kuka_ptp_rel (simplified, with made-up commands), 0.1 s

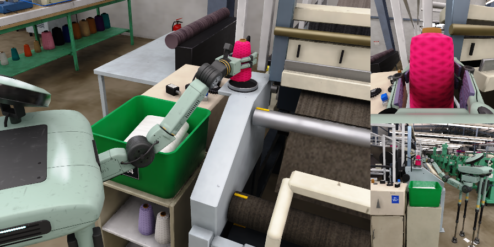R joints 92 97 -10 41 -133 50 -21, 385 -828 1296, 54 -84 3, -84 -54 0, 75. Torso joints 549. Camera -788 -176 1730, 82 -28 -49, -32 -95 0

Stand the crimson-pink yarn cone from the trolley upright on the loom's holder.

PTP_REL {A1 -0.02, A2 -0.50, A3 -0.27, A4 0.01, A5 -0.16, A6 -0.58, A7 -0.15}
GRIP(54.4)
